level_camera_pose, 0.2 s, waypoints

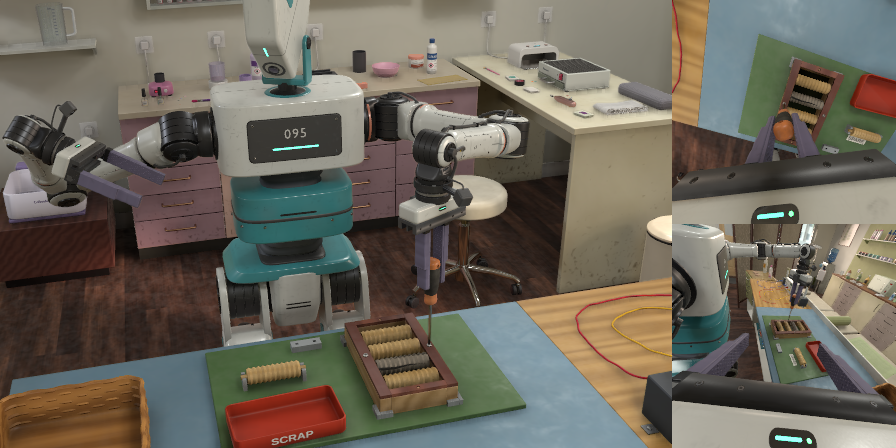R -385 574 1434, 91 40 -13, -11 -7 -99, 128. L 160 722 1312, 0 100 0, -77 0 -64, 30. Base. Camera 927, -1 42 91, 100 3 0
R404644609591540487489493401128 L540681578500600500423500436030 B500500500

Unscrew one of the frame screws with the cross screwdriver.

R404643608591540487489493401128 L540682578501600500461500408000
